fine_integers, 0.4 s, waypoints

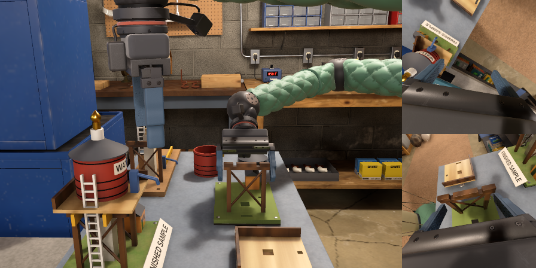R 604 -418 100, 26 74 -61, 94 -33 0, 110. L 858 -160 298, 0 0 -100, 0 100 0, 110. Base. Camera 922 327 416, -26 -93 -26, -96 28 -2
60406,-41840,10047,-19898,-14144,-9786,10973,85793,-16013,29796,14,-31390,-30,11000,0,0,0

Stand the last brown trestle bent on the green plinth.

60316,-42088,10242,-19908,-14175,-9776,10973,85808,-16000,29793,14,-31382,-31,11000,-3,-1,2
